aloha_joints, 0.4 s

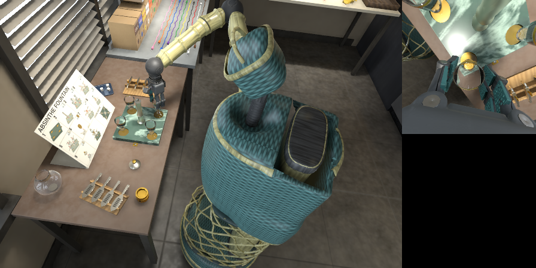R joints 126 55 48 128 99 69 3, 577 -244 891, 1 1 -100, 87 -49 0, 55. Torso joints 570. Base. Camera 34 593 1869, 19 -59 -78, -92 -39 7
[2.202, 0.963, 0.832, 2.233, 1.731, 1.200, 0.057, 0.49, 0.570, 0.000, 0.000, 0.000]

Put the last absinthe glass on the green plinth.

[2.193, 0.962, 0.825, 2.235, 1.718, 1.190, 0.062, 0.43, 0.570, 0.000, 0.000, 0.000]
